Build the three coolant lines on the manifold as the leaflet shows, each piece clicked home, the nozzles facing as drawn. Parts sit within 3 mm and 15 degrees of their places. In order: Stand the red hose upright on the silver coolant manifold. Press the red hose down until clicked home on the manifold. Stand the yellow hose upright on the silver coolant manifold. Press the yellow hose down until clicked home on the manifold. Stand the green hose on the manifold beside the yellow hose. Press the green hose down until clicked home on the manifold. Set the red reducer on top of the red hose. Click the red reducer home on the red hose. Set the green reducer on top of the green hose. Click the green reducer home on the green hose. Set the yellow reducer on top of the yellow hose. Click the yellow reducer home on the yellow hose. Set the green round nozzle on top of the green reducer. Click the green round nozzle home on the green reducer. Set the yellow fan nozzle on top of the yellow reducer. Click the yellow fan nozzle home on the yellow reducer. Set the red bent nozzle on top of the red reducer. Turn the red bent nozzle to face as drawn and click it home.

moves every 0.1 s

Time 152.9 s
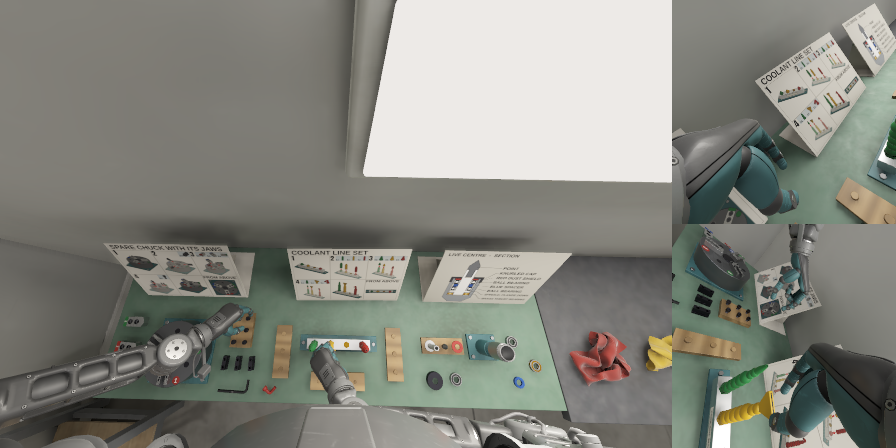C569 R492693219517597519427499568016t515525625i515569626m506543574r490540566e593638184 L424698243518598490452500412018t515477624i515430626m506457574r490459566e354578209 E500569

R501506504494526506500e484498473
R501506502495526507500
R501507504496526507500
R501507503497526507500
R500507502497526507500
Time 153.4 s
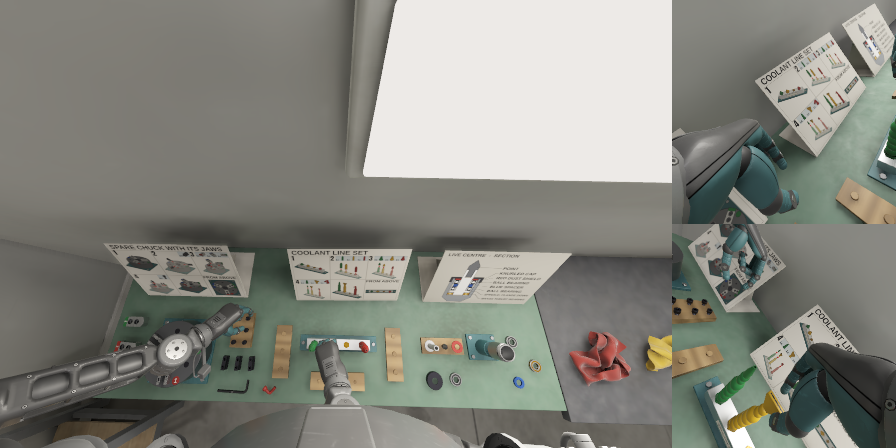C569 R492696220510599504464500593016t515525625i515569626m506543574r490540566e585638173 L424698243518598490452500412018t515477624i515430626m506457574r490459566e354578209 E500569

R501508501498526507500
R501508501499525507500
R501509501500521505500
R501509500500515504500
R500505500500508502500
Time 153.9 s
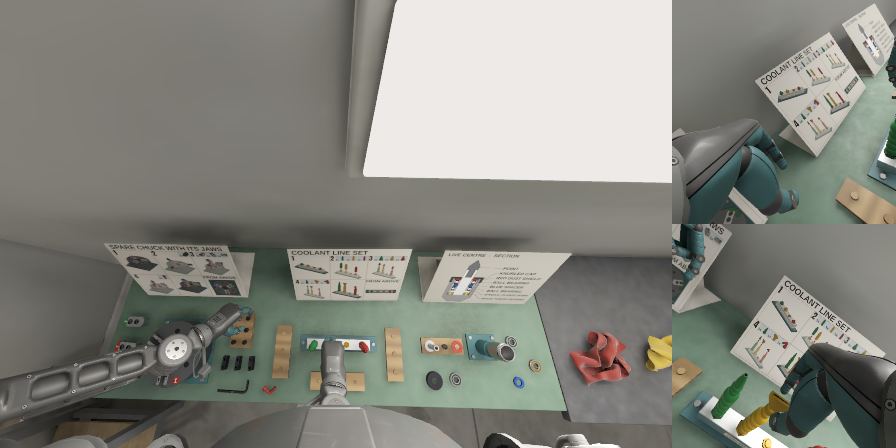C569 R492700220501600500502500600016t515525625i515569626m506543574r490540566e578637167 L424698243518598490452500412018t515477624i515430626m506457574r490459566e354578209 E500569

hold
R500500500
hold
Rt500502500i500497500
R499500500t500506500i500493500
R498500500
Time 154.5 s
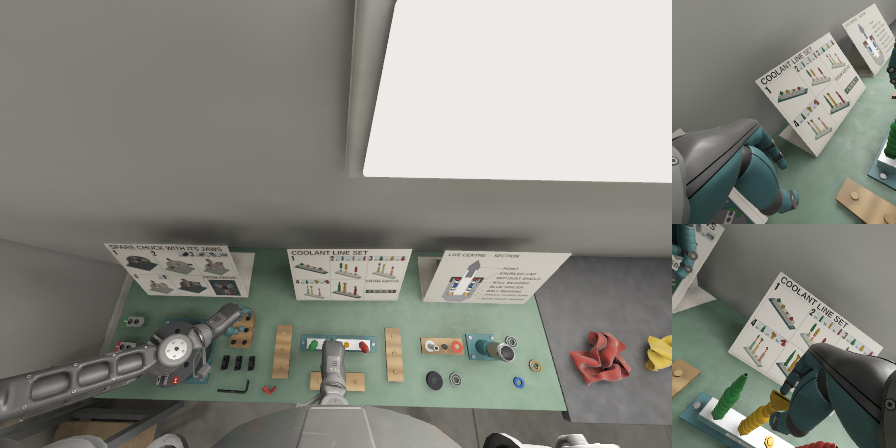C569 R492701220500600500504500600013t515527625i515566626m506543574r490540566e577637167 L424698243518598490452500412018t515477624i515430626m506457574r490459566e354578209 E500569

R498500500t500505500
Rt500504499i501494498
Rt500501500i500499500
hold
hold
Rt500504500i501494500
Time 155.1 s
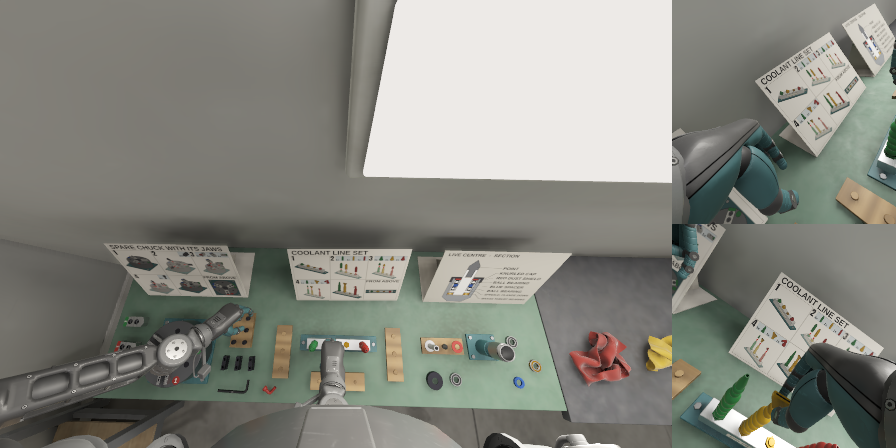C569 R492701220500600500504500600006t515532624i515561626m506543574r490540566e577637167 L424698243518598490452500412018t515477624i515430626m506457574r490459566e354578209 E500569

Rt500505500
Rt500505500i501493500
Rt500505500i501493499
Rt500507498i501491497
Rt502522491i504477489m500500497r500500498
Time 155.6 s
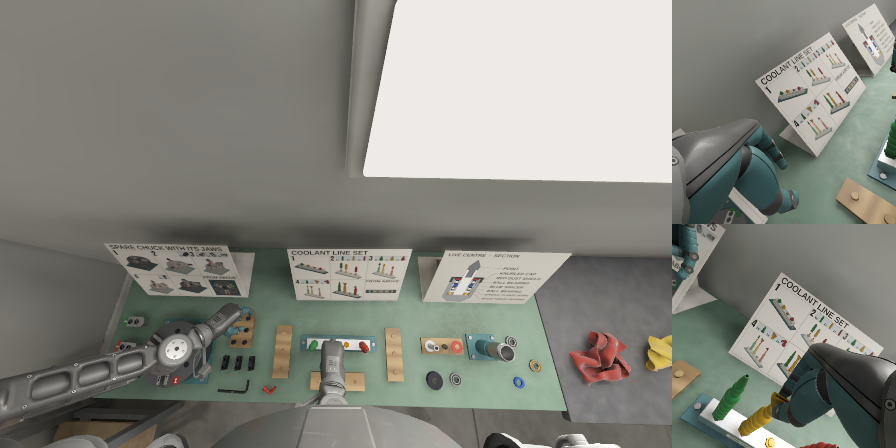C569 R492701220500600500504500600000t515536625i516555626m506543574r490540566e577637167 L424698243518598490452500412018t515477624i515430626m506457574r490459566e354578209 E500569

Rt504534482i507466480r500500497
Rt505537479i508464477m500500497
Ri508463477m500500497r500500497
Rt506536480m500500497r500500497
Rt506536481m500500497
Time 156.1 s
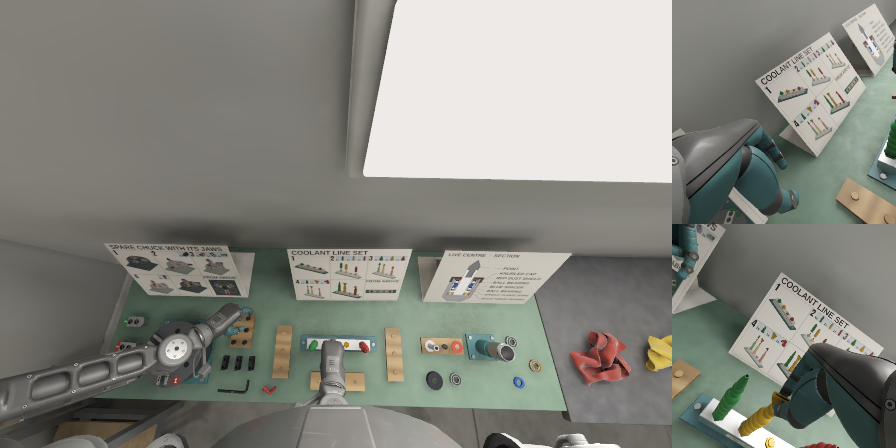C569 R492701220500600500504500600000t515538624i516554626m506543569r490540561e577637167 L424698243518598490452500412018t515477624i515430626m506457574r490459566e354578209 E500569

Rm500500497r500500497
hold
Rm500500497r500501497
R500500499500503500500
R500500499500507500500m500500497r500501498
R499502499500508500500
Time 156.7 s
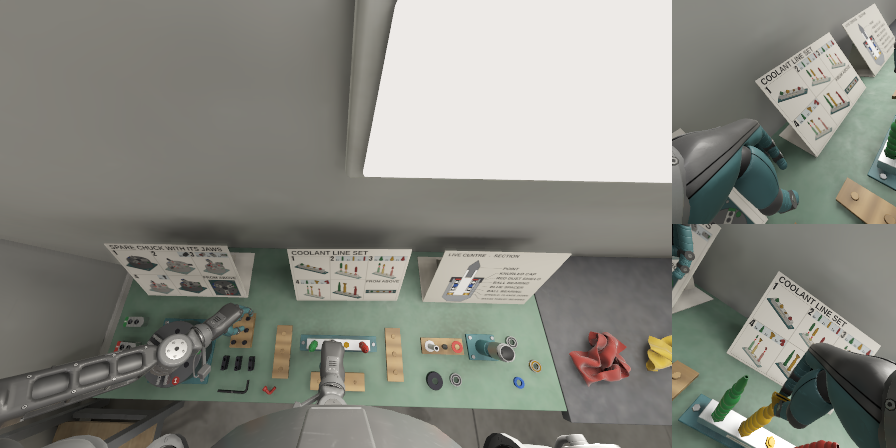C569 R492701220500600501508499600000t515538624i516554626m506544565r490541557e575637166 L424698243518598490452500412018t515477624i515430626m506457574r490459566e354578209 E500569

R500506498499505500500
R500508498m500501499r500501499
R500511497500501500500
R500514496
R501517495
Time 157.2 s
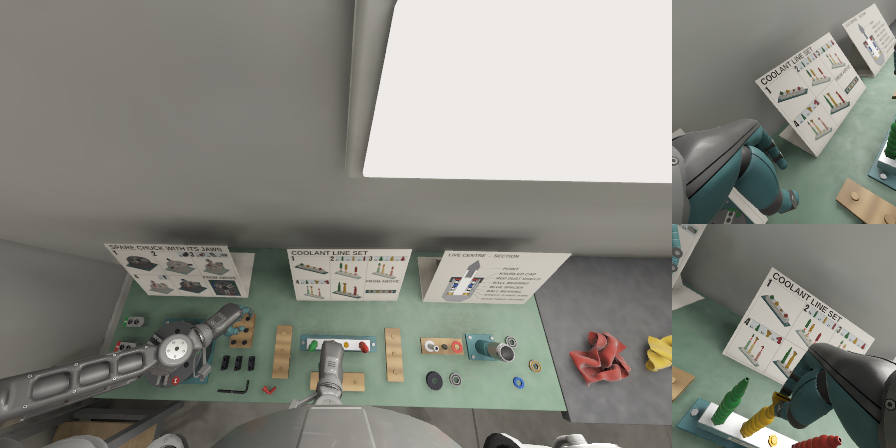C569 R491702220499600502514498599000t514538624i516554626m507545563r490542556e573637165 L424699243518598490452500412018t515477624i515430626m506457574r490459566e354578209 E500569

R502518495
R502517495498499499500
hold
hold
R502516495
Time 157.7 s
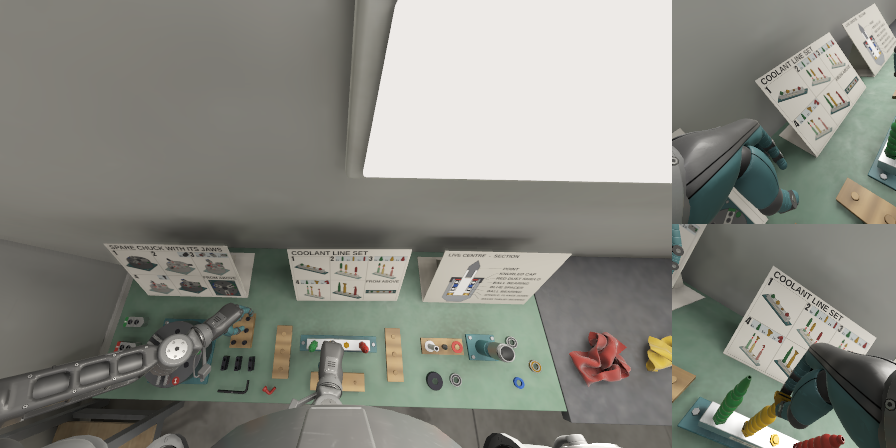C569 R491703220499600501514499599000t513539623i516554626m507545563r490542556e573637165 L425699243518598490452500412018t515477624i515430626m506457574r490459566e354578209 E500569

R502517494
hold
hold
R503511496
R503505498
R503501499
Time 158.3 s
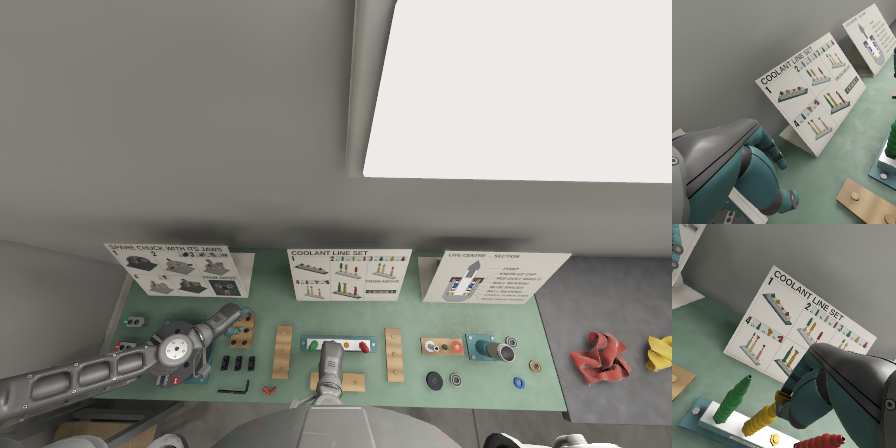C569 R491703220499600501514499599000t512539623i516554626m507545563r490542556e573637165 L424699243518598490452500412018t515477624i515430626m506457574r490459566e354578209 E500569

R502498500
R502497500
hold
hold
R501499499t505528487i506471485r500501500 L502504493500507499500t500499500i500502500
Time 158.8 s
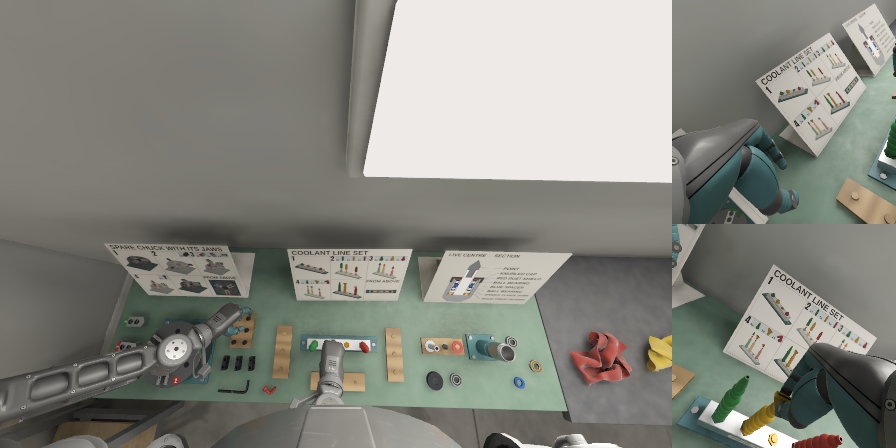C569 R492703220500600500513500599000t513538624i516554626m507545563r490542556e574637165 L424698243518598490452500412018t515477624i515430626m506457574r490459566e354577209 E500569

R501500499t502510497i502489496 L504508486500515499500t501493499i501508499m500500499r500500499
Rt500499500i500501500r500499500 L505509482499520499500t500499500i500502500m500500501r500501500
Rt500497500i500503500r500499500 L505509482499520499500m500500501
Rt500495500i499505500 L505508484499519499500t500502500r500500501
Rt501485500i498515499m500501503r500499504 L504507486499517499500
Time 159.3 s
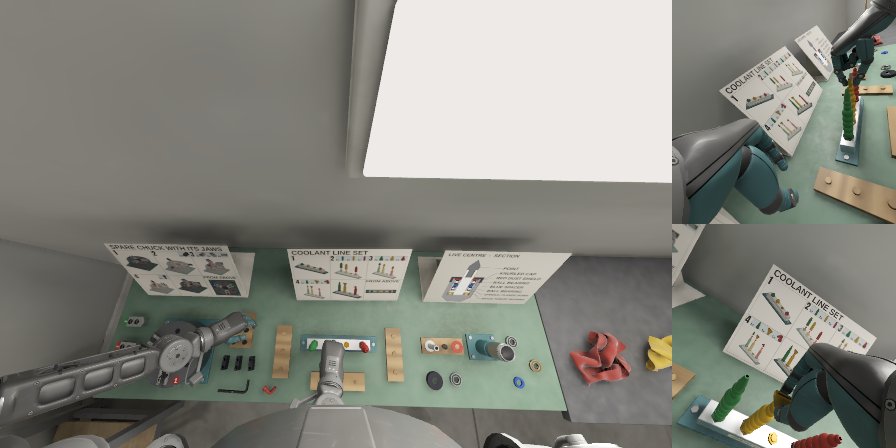C569 R492703220500600500513500599003t513534624i516559626m507545563r490542556e574637165 L427702234515597484427500432015t515475624i515432626m506457575r490460566e355580210 E500569

Rt501488500i498516498m500499504r500499505 L503505489500515500500
Rt502492500i499511499m500499508r500499505 L502505490500514500500
Ri500502500r500499506 L503505491499513499500
R500495501m500500506r500499505 L503505492499514499500e504502526
R500490501m500499503 L503505490499515499500e504501525
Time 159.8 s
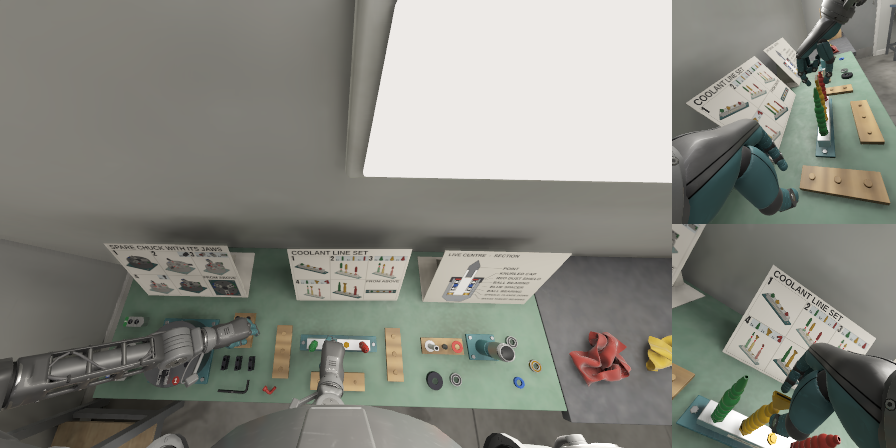C569 R492701220500600500513500599018t515524624i515571625m507544572r490540565e574637165 L428705229511597480413500451015t515475624i515432626m506457575r490460566e356581217 E500569

R500486500m500500502r500500502 L503505489499515499500e504501522
R501486500m500500502 L502505489499514500500e504503517
R507487502500499500500 L502505490499514500500e504505513
R514489504500497501500 L503505490499515500500e505507513
R520489506501496501500 L504505490499515500500e505506513
